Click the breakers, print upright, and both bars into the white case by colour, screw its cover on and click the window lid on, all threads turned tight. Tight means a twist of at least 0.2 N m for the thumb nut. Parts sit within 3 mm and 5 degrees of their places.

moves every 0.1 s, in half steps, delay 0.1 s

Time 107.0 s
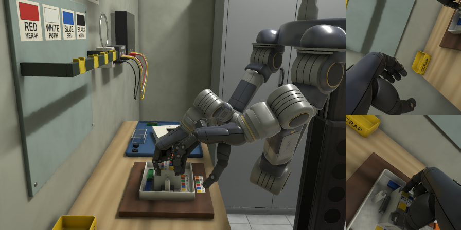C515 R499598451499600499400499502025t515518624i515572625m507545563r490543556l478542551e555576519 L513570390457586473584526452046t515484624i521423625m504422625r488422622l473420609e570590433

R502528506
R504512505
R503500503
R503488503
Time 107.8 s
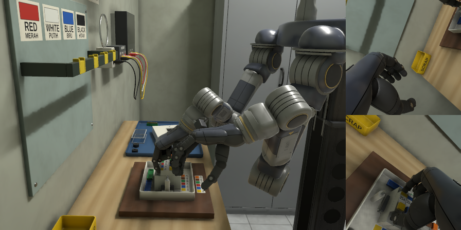C515 R499597451500600501400500502025t516519625i516572625m507545563r490543556l478542551e554576518 L513571390458586473584526453046t515484624i521423625m504422625r488422622l473420609e569590433

R501494502t500513497i501487497
R502490504t500504499i500496499
R502468506t500499500i500501500
R504442509497494503500t500498500i500502500
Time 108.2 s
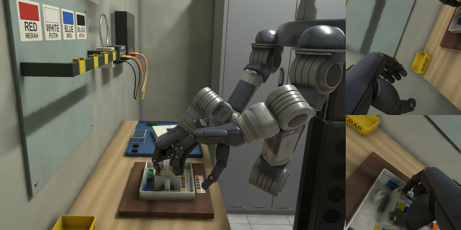C515 R499596452500600501400500501026t516518624i515573625m507545563r490543556l478542551e554576518 L513570390458586473584526453046t515484624i521423625m504422625r488422622l473420609e569590433

R504434520490476511500t500497500i500504500
R505438533485456520500t500490500i500512500m500499505r500498504l501498503
R508448544483448527500t500485500i500517500m500499506r500499504l501497504
R510462552485446531500m500500506r500498507l500499504
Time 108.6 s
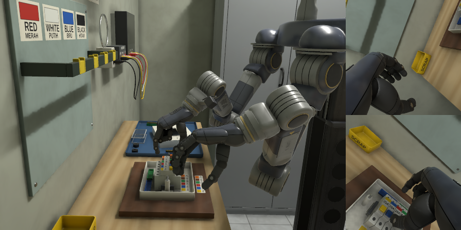C515 R499582456489599491403487479036t516512624i515581625m507544565r490542558l478541552e554578524 L513570390458586473584526452046t515484624i521423625m504422625r488422622l473420609e570590433

R509476555488446533500m500500506r500500504l500499502
R509486557492448536500m500500505r500500504l500500502
R509496557499448538500t499499500m500499504r500500502
R509502557505448537500r500500502l501500502
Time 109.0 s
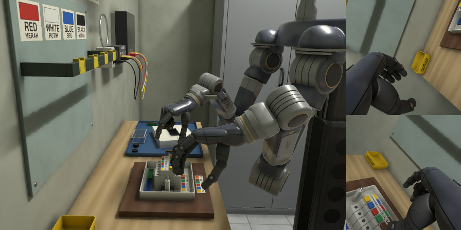C515 R500577468471592475426461445051t516502624i515591625m507544573r490541563l478540556e565589542 L513570390458586473584526452046t515484624i521423625m504422625r488422622l473420609e569590433

R507506556510450537500r500500502
R506510554513450536500l501500502
R505510552522450530500r500499501
R505508552528448525500l500500502
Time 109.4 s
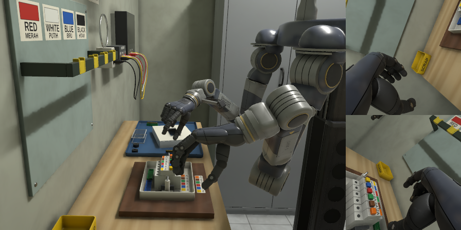C515 R501578479457585469464452420051t515501624i515591625m507543574r490541566l479540558e579594552 L513570390458586473584526452046t515484624i521423625m504422625r488422622l473420609e569590433

R504508550534448522500
R504510550535448520500
R504510550534448518500e445478535
R505508552536448517500
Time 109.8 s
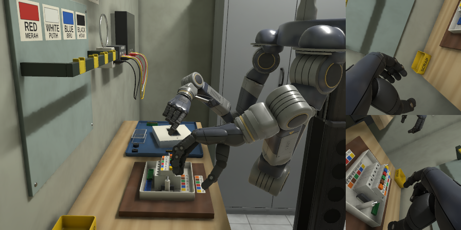C515 R501580491455585472506472404051t515501624i515591625m507543574r490540566l478539560e572592557 L513570390458586473584526452046t515484624i521423625m504422625r488422622l473420609e569590433

R505508552536450517500
R503508551534450514500
R502508549537450506500
R502506549539450499500
